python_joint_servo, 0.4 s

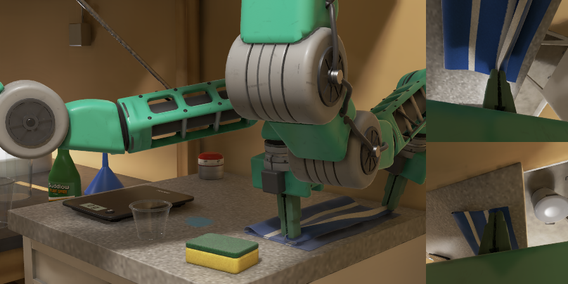R joints 24 -4 45 62 158 117 153, 511 -384 9, 23 21 -95, -51 -80 -30, 2. L joints -59 -8 62 45 140 112 169, 290 -217 8, 11 -8 -99, -54 -84 0, 2. Torso joints 499. Base. Camera -728 -292 324, 97 20 -15, 20 -98 0
right.servo_j([0.412, -0.077, 0.782, 1.091, 2.753, 2.035, 2.676])
right.gripper.move(0.002)
left.servo_j([-1.026, -0.144, 1.083, 0.790, 2.447, 1.957, 2.949])
left.gripper.move(0.002)
torso.move(0.499)
base.move(0.000, 0.000, 0.000)

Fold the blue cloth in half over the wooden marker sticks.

right.servo_j([0.413, -0.075, 0.781, 1.090, 2.754, 2.036, 2.678])
right.gripper.move(0.014)
left.servo_j([-1.026, -0.146, 1.083, 0.791, 2.446, 1.958, 2.948])
left.gripper.move(0.014)
